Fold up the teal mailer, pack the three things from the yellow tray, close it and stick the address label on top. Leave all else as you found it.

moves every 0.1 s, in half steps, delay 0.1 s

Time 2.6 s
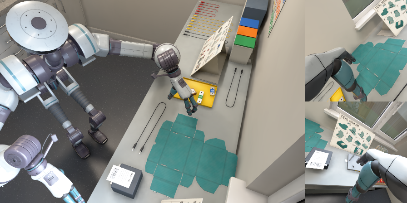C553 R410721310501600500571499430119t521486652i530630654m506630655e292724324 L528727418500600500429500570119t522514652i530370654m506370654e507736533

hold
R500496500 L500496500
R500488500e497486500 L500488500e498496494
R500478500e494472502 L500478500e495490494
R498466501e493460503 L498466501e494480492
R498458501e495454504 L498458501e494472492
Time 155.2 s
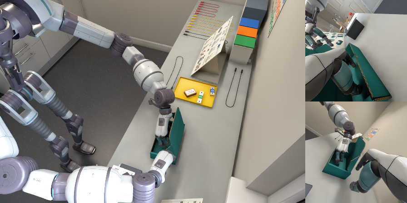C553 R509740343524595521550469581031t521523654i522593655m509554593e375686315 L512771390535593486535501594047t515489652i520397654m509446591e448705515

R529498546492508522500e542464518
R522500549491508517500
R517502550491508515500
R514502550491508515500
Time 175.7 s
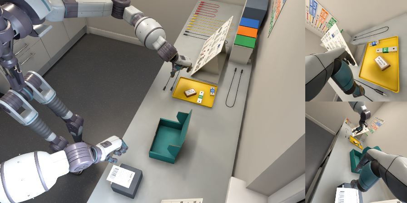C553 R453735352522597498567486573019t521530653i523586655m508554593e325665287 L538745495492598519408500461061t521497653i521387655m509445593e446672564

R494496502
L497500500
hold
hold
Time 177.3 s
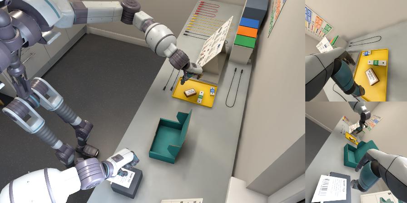C553 R465734338522597498568486572019t521530653i523586655m508554593e337664273 L551745479492598519407500462061t521497653i521387655m509445593e461671549

hold
hold
hold
hold
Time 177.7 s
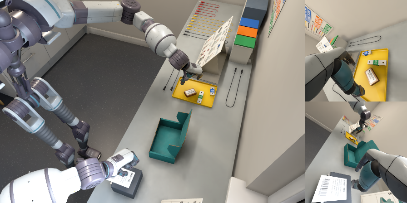C553 R466735337522598498568486572019t521530653i523586655m508554593e337664273 L552746479492598519407500462061t521497653i521387655m509445593e461672549

hold
hold
L508528494
L512554490
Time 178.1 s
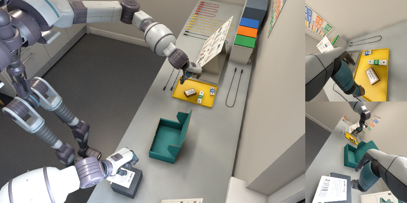C553 R465734338522597498568486572019t521530653i523586655m508554593e337664273 L552745479492598519407500462061t521497653i521387655m509445593e461671549

R500500500 L512570490500498500500
L512566493
L509564495
R500500500 L505562496e502520480
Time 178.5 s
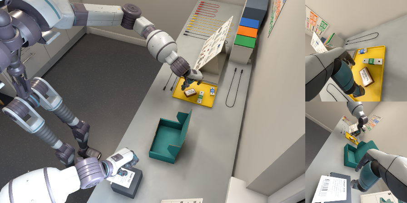C553 R465734338522598498568486572019t521530653i523586655m508554593e337664273 L554758477491598519408499461061t521497653i521387655m509445593e462677545

L502560499
L502552499
L497536500
hold
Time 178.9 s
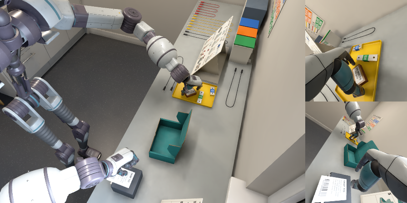C553 R466734338522598498568486572019t521530653i523586655m508554593e337664273 L555770477491598519408499461061t521497653i521386654m509445593e462681541

Lt500497500i501502500
Lt500494500i500506500
L501502502t500491500i500509500
Lt500489500i500511500
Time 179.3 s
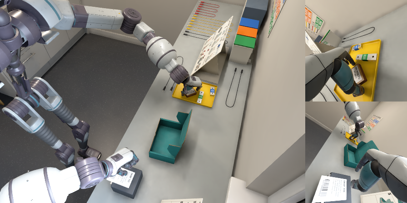C553 R465734338522597498568486572019t521530653i523586655m508554593e337664273 L555770477492598519408500461056t521493653i521389654m509445593e461682541

Lt500489500i501512500
Lt500497500i501505500
Lt501489499i502513500m500500497
Lt501481498i502521499m500501496
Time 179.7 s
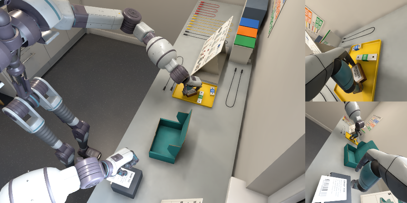C553 R465734338522598498568486572019t521530653i523586655m508554593e337664273 L555770477492598519408500461043t521485653i521397654m509445593e461682541

L500498500t501478497i503524497m500500496
L500474497t501476497i503526497m500500496
L502446493m500500496
L505424491m500500496
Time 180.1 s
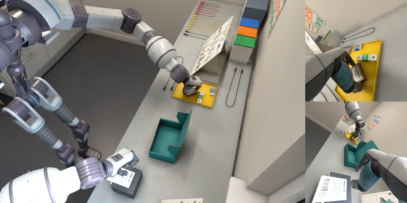C553 R466734338522598498568486572019t521530653i523586655m508554593e337664273 L555767477492598519408500461041t521484653i521399654m509445587e461682541

L503422490t502475496m500500496e511468507
L504422492e511466507
L504428492m500500496e508470507
L503454495
